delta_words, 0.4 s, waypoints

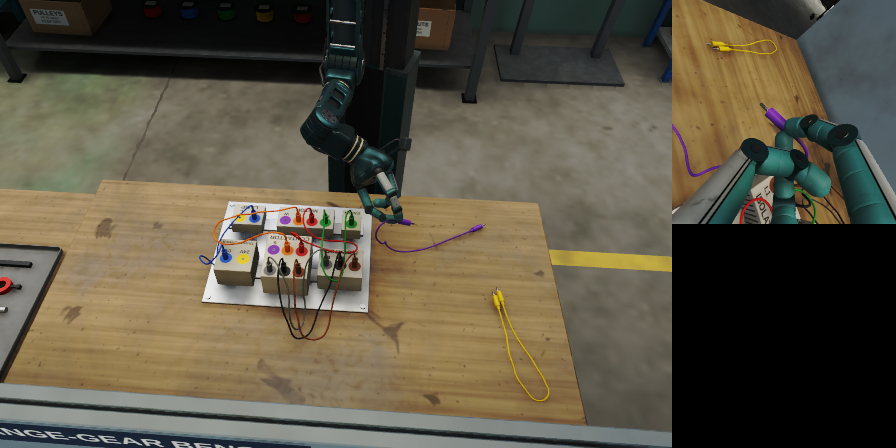R 126 845 714, 46 43 -77, -74 -30 -61, 15, tips 0 30 105, 8 5 150, -7 4 149. Base. Camera 1866, 0 77 63, 100 0 0

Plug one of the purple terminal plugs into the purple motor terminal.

R left 101 up 4 away 25 tipnear 18 ccw 6 tipleft 15 close 15i494497496m507496496 B500500500
